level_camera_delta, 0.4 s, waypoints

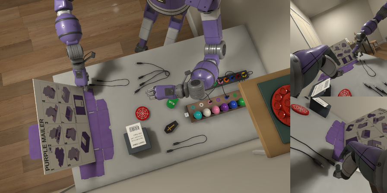R -316 1154 350, 0 100 0, 2 0 -100, 11, tips 17 28 106, 18 65 107, 6 43 74, -10 40 66. L 32 988 256, -57 82 6, 81 55 17, 8, tips 15 -30 124, 16 -61 125, 6 -43 73, -10 -40 65. Base. Camera 1181, 1 97 23, 100 -1 0

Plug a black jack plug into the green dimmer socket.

R500503500500500500499t500500501i500500500m500500500r500500500 L500500500500500500505t500502501i500495501m500499501r500501501 B500500500
